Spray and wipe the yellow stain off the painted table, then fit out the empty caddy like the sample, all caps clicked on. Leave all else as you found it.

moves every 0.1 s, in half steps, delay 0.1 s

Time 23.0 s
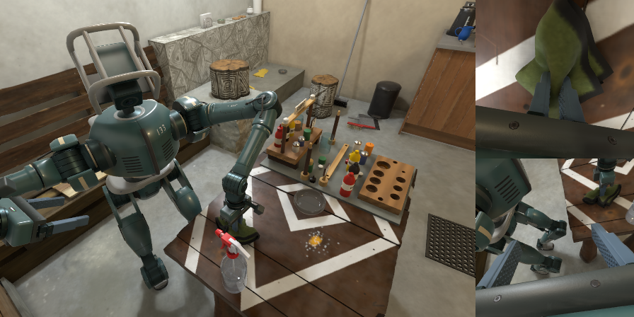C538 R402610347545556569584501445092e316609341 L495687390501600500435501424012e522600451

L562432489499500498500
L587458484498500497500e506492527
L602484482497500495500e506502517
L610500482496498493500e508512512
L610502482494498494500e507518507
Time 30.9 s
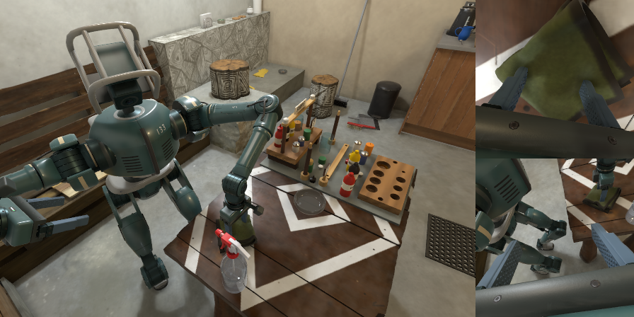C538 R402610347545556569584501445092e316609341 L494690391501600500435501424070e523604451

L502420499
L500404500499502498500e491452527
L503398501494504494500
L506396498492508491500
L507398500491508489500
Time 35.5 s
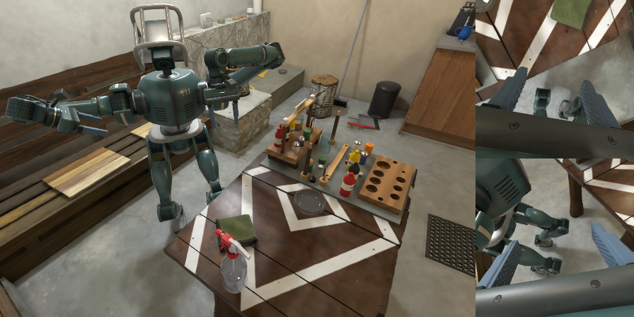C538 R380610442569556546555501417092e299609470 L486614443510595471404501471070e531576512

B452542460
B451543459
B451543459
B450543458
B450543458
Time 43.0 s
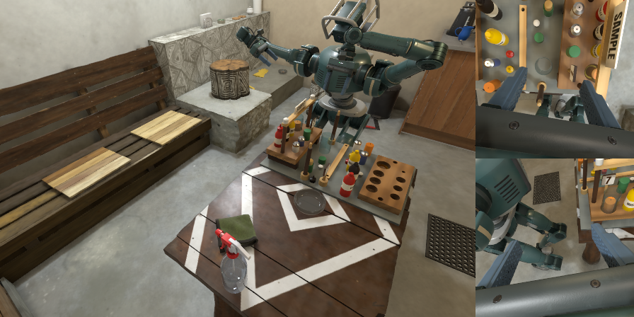C538 R545610594574556463455501411092e529609679 L599614503480595477428501569070e681576498

B501535495
B501533496
B501531496
B501529496
B501527496
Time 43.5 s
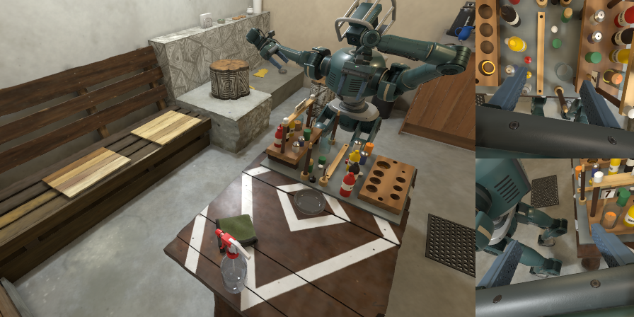C538 R557610583573556462454501411092e543609668 L609614491479595478429501570070e691576484

B501525497
B501523497
B501521497
B500518498
B500515498
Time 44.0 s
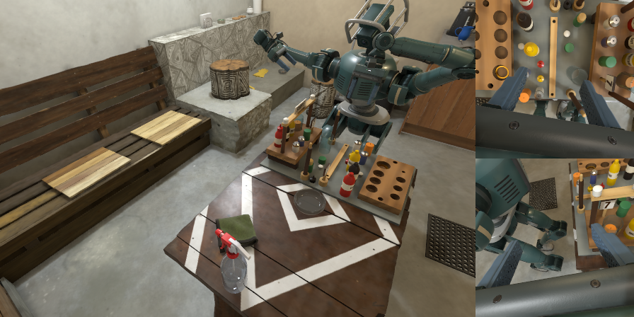C538 R565610575573556461453501412092e553609660 L617614482479595478430501571070e698576474

B500512499
B500509499
B500507499
hold
hold
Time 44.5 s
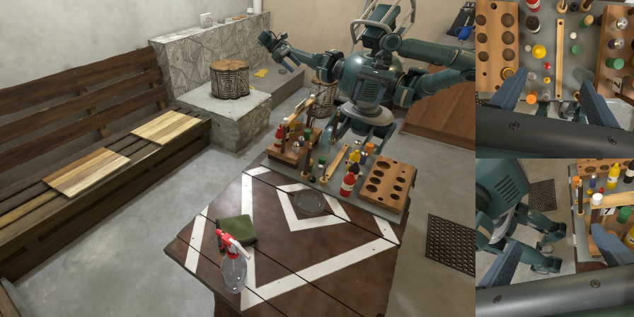C538 R570610571573556461452501412092e557609656 L620614478479595478430501572070e702576470

hold
hold
hold
L482522495502498499484
L463546490502496499500
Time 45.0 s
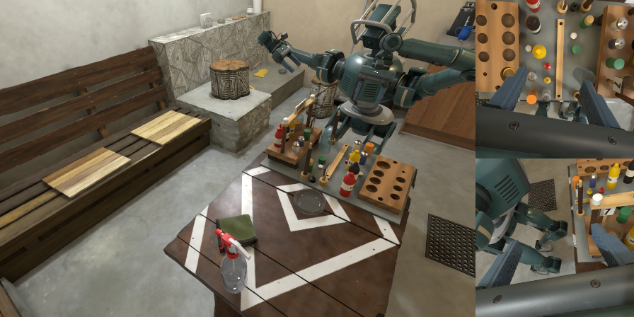C538 R570610571573556461452501412092e557609656 L620614478479595478430501572070e702576470

L447564484502494499500
L440572484503494498500
L437576483503494498500
L436576482503492498500e437520498
L438574481502492499500e437520502
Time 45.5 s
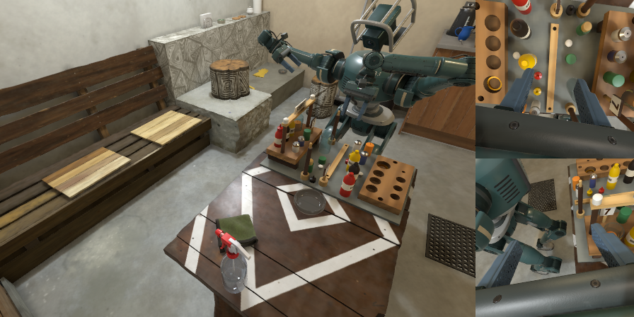C538 R570610571573556461452501412092e557609656 L607630474482596480427501568054e689581467

L439574482502494499500
L437576483503494498500
L436576482503494498500
L436576482502494499500
L437574483502494499500
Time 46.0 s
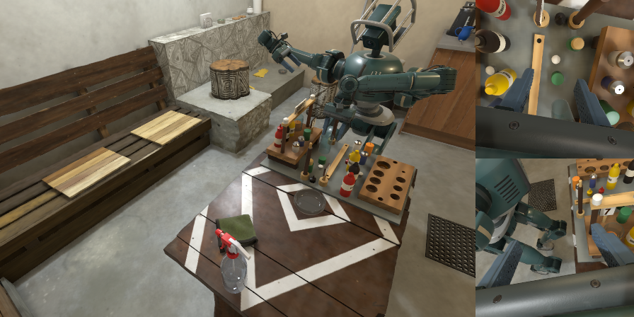C538 R570610571573556461452501412092e557609656 L591650469486597481423501563054e672589468

L440570484502494499500
L445564485502494499500
L456550488502494499500
L469536492
L483518496
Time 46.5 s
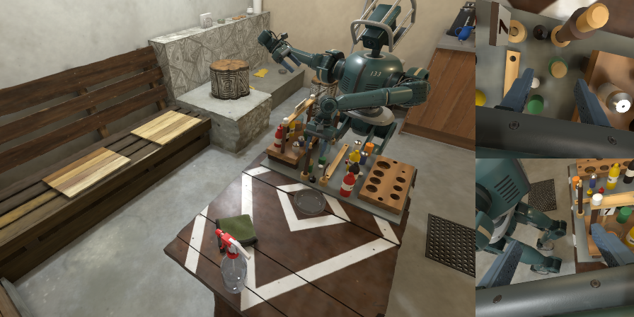C538 R570610571573556461452501412092e557609656 L576668465489598482419501559054e656601472

L494506499
hold
hold
L502520499
L502538499
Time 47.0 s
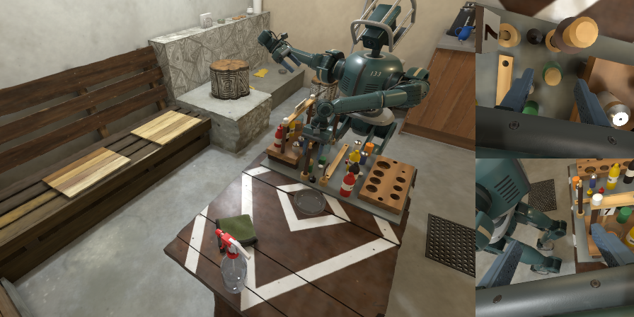C538 R570610571573556461452501412092e557609656 L574670465489598482419501559054e654603473

L502552499e494518499
L500548500
L501542502
L500532500
L500518500
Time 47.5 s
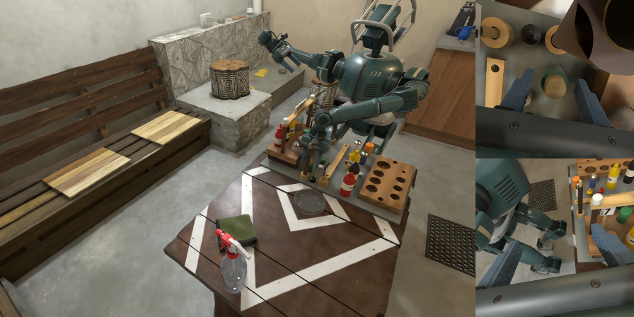C538 R570610571573556461452501412092e557609656 L574682465489598482419501559054e652608473

L500506500
hold
hold
L499500498500498500474
hold
hold
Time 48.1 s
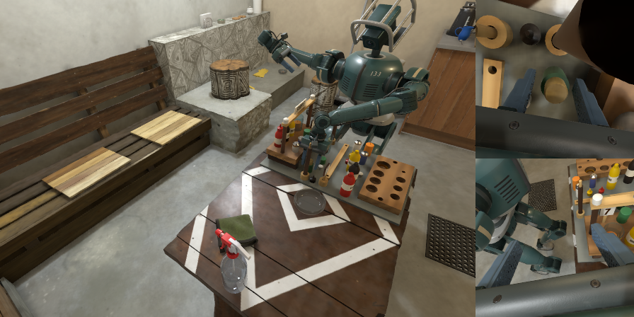C538 R570610571573556461452501412092e557609656 L574684465489598482419501558045e652609473

hold
hold
hold
L503496501500500500494
L512472497
L526444493500498500500
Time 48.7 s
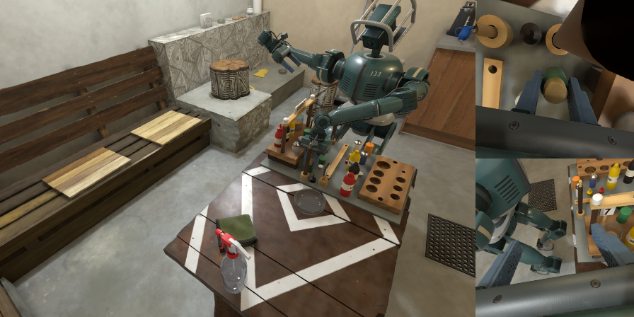C538 R570610571573556461452501412092e557609656 L575683465489598482419502558033e652609473

L545426488502496499500
L563420483502494499500
L571418481502492499500
L572420480500492500500
L577428479500492500500e577454484
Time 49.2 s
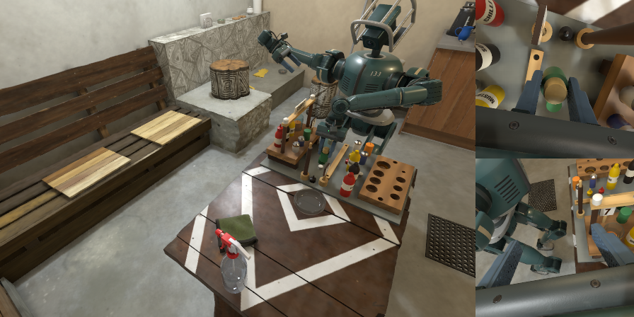C538 R570610571573556461452501412092e557609656 L589663461489598482416501554033e666598467

L585436477502492499500e584460487
L595448475501492497500
L599464472501492497500
L603480472499492498500
L605494471500492500500
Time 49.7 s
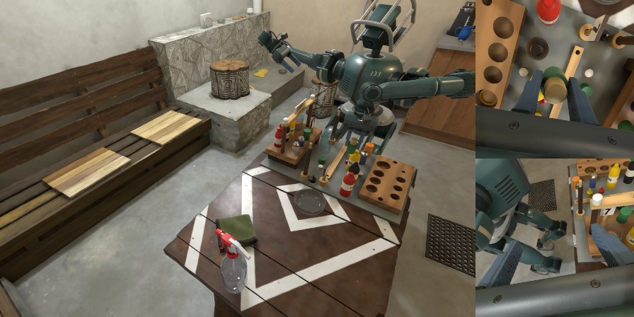C538 R570610571573556461452501412092e557609656 L612649455491598482412501548033e689590463

L607506470502492499500
L605518471502492499500e598524497
L601532473501492497500
L595540475499492498500
L591554475500492500500
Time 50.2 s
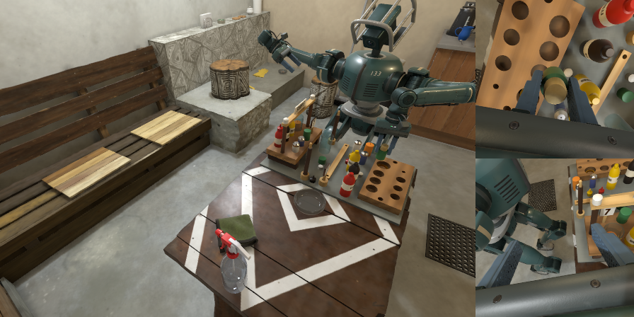C538 R570610571573556461452501412092e557609656 L640654447492598481409501542033e716595461

L586560476500492500500e582570509
L581564479502494499500
L572562480502494499500
L552554485
L532544491499496498500
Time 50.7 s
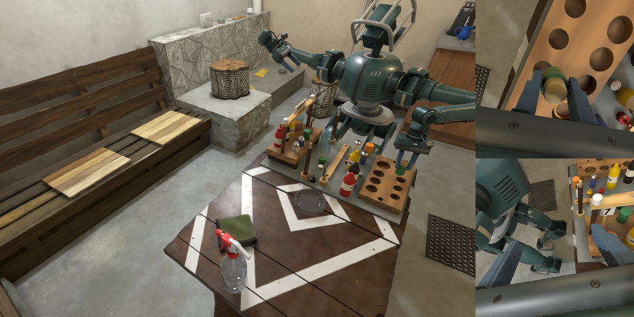C538 R570610571573556461452501412092e557609656 L661670442493598482407500536033e737612464

L512524497
hold
hold
L500500500
L500504500
L500508500
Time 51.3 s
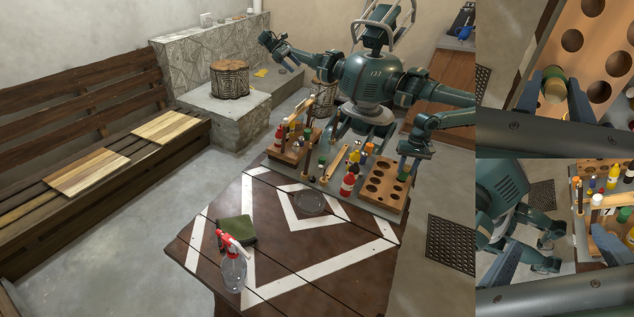C538 R570610571573556461452501412092e557609656 L663674441494598481406501535033e740615465

L500512500
L500512500
L500512500
L500512500
L500512500
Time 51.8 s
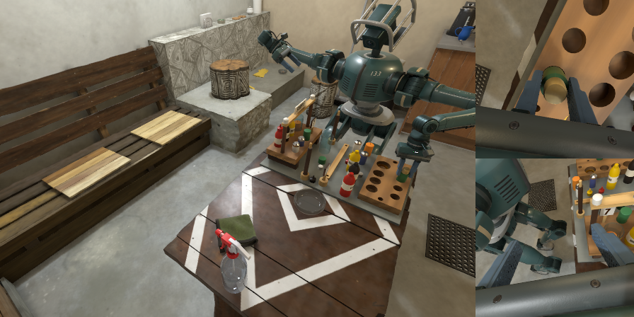C538 R570610571573556461452501412092e557609656 L664677441494598481406501535033e740615465

L500510500
L500510500
L500512500
L500512500
L500512500e502512499
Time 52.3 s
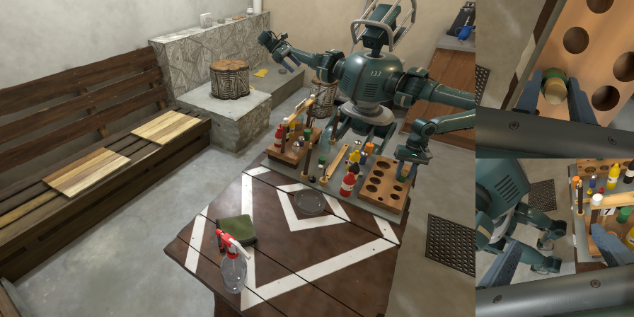C538 R570610571573556461452501412092e557609656 L664680441494598481406501535033e740616465

L500512500
hold
L500500500
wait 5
L500500500500500500521
L497500499
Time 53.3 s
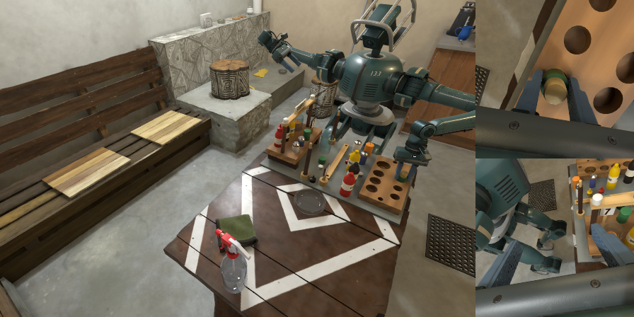C538 R570610571573556461452501412092e557609656 L664682441494598481406501535033e740618465

hold
hold
hold
L501478502
L499448503500502500500
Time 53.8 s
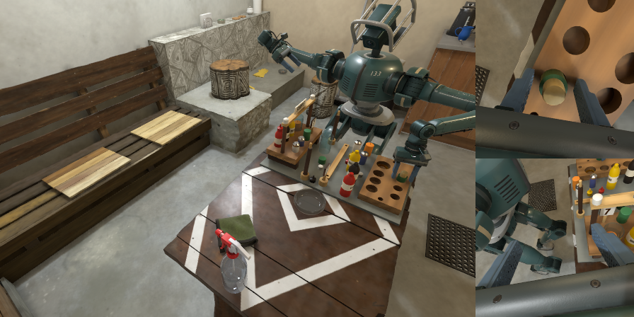C538 R570610571573556461452501412092e557609656 L663682441494598481406501535054e739617464

L483436522503510498500
L466440550507522496500
L451456572510530494500
L446470579510532494500
L446486582512534492500e435462480
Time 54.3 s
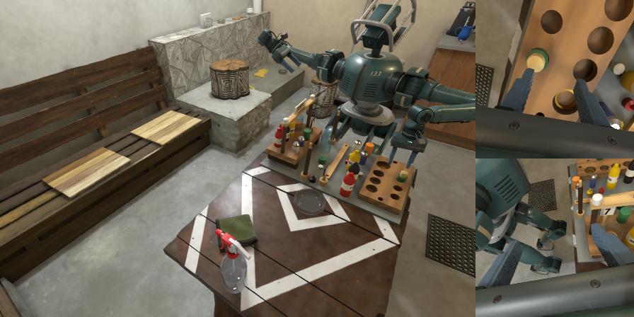C538 R570610571573556461452501412092e557609656 L657668450495599486412502547054e735613463

L445498585512534492500
L446508582510532494500
L450516577510530494500
L457516563508526495500
L468514547507520496500
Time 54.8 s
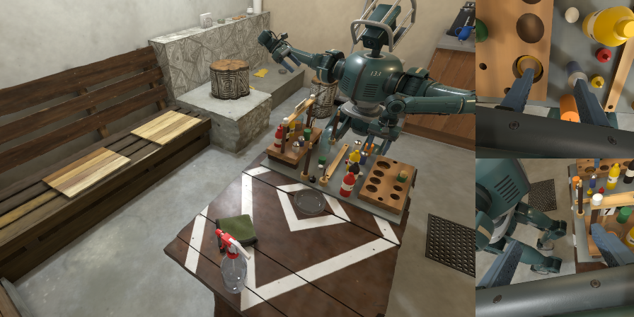C538 R570610571573556461452501412092e557609656 L643668471499600496430502571054e716605458

L482508528505512497500
L493504512
hold
hold
L499528498499500503500e497504499
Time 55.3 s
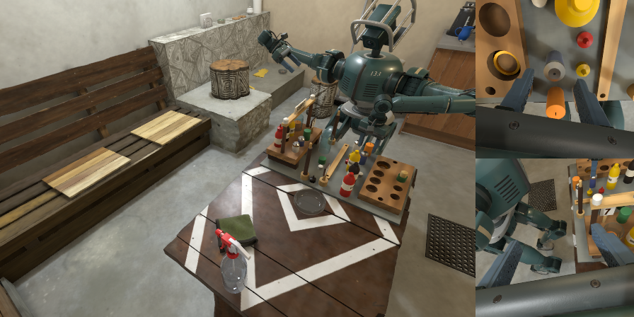C538 R570610571573556461452501412092e557609656 L638670478501600500437501578054e708605457

L499554498
L502562499
L502550499
L500528500
L500510500
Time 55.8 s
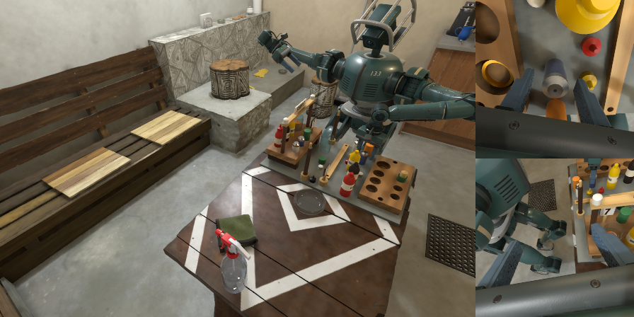C538 R570610571573556461452501412092e557609656 L638681478500600499437501578054e707608456

hold
hold
L500500500500500500473
hold
hold
hold
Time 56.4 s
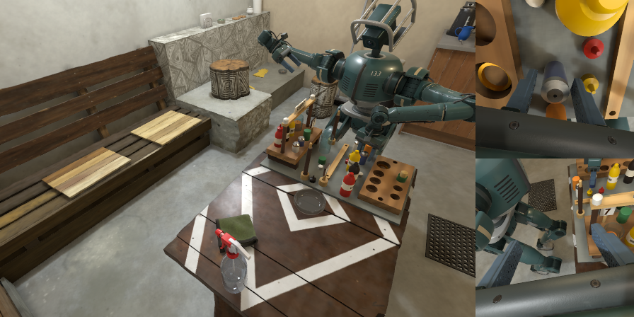C538 R570610571573556461452501412092e557609656 L638682478500600499437500578041e707609456

hold
hold
L501484494500496500493
L505458485500490500500
L510438467500480500500
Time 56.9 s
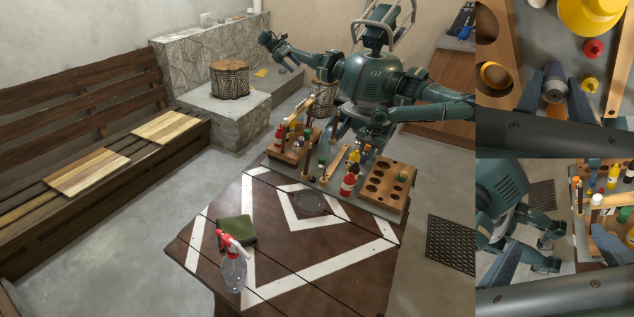C538 R570610571573556461452501412092e557609656 L639680477500600499436501577031e707608456

L517438449500470500504
L524448430499464498500e544488510
L528462418499462498500e541496509
L529472412499462498500e536502508
L530478410500462500500e530504507
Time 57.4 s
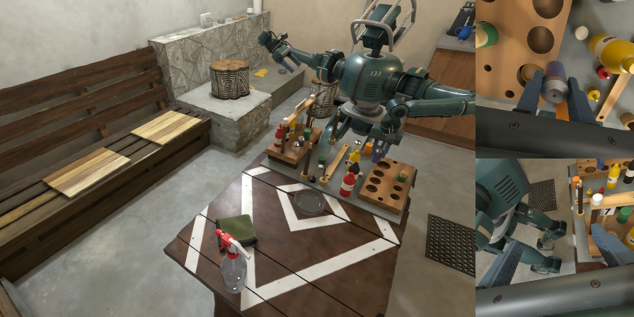C538 R570610571573556461452501412092e557609656 L644667461501600500416501555031e717606458

L528486411500462500500
L529496412499462498500
L529512415499462498500
L528526421497464499500
L523534436498470501500
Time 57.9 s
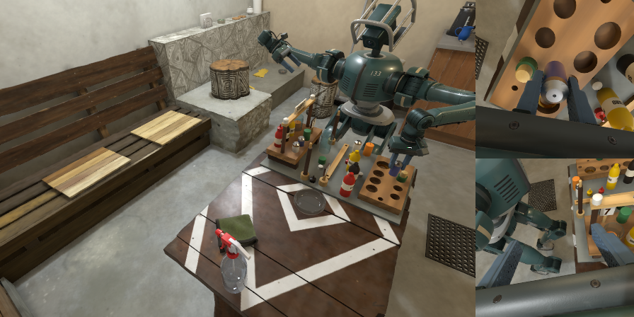C538 R570610571573556461452501412092e557609656 L652666438502600500403501523031e723608459

L514536455500480500500
L508528476500490500500
hold
hold
L498498501
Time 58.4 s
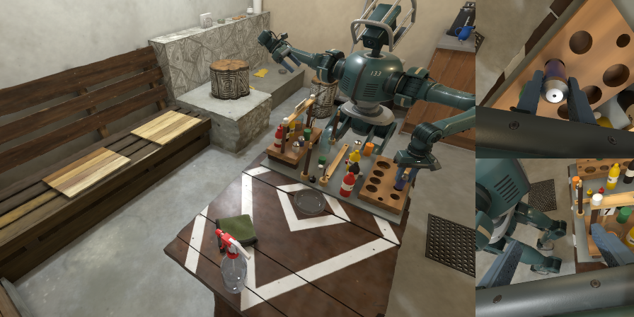C538 R570610571573556461452501412092e557609656 L655673430501600500401501510031e723611458

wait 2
L500500500
L500504500
L500510500
L500512500
L501512502
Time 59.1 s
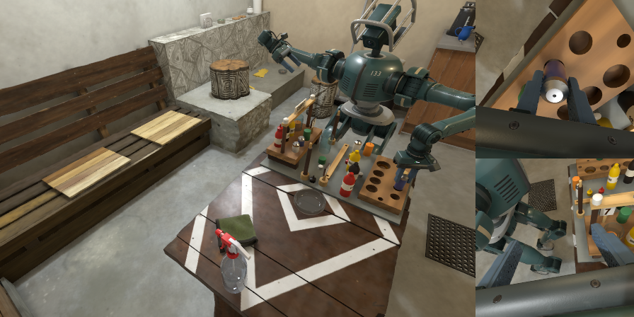C538 R570610571573556461452501412092e557609656 L655674430501600500401501510031e723611458

L501512502
L500512500
L500510500
L500510500
L500512500
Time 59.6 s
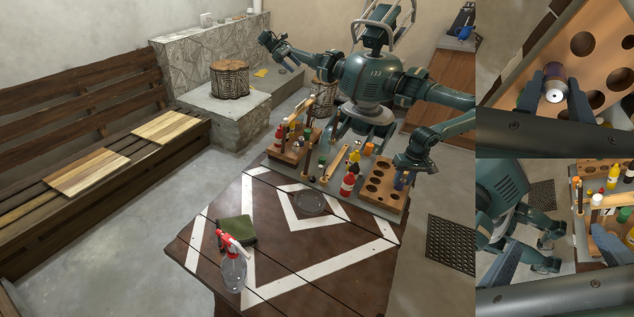C538 R570610571573556461452501412092e557609656 L655677430501600500401501510031e723612458

L500512500e494496499
L500512500
L500510500
L500510500
L500508500
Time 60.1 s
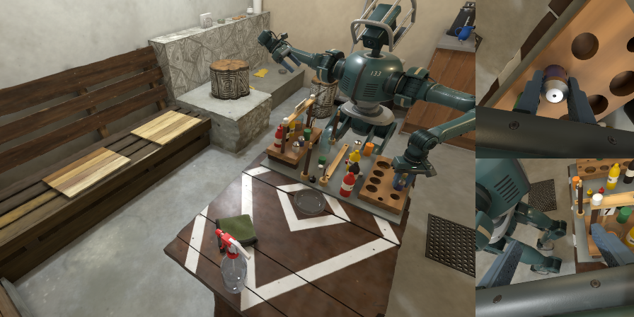C538 R570610571573556461452501412092e557609656 L655680430501600500401501510031e722612458

hold
hold
L500500500
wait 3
L500500500500500500521
hold
hold
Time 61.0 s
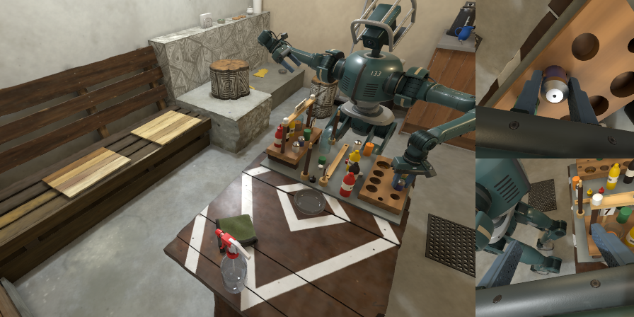C538 R570610571573556461452501412092e557609656 L655681430501600500401501510038e722612458

hold
hold
L500482500
L499452503
L494440520500512500500
